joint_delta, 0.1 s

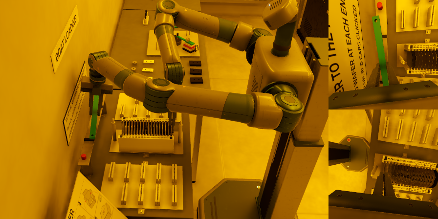R joints 104 15 -107 121 95 -72 12, 451 -2 124, 0 0 -100, 100 0 0, 4. L joints 98 3 -101 54 95 -80 -33, 785 -3 168, 16 1 -99, -98 -10 -16, 22. Torso joints 683. Base. Camera 476 1219 1191, 1 -77 -63, -100 -2 2

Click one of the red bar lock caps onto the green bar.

R534524520507544485475503 L527523485592508490668478 B500500500
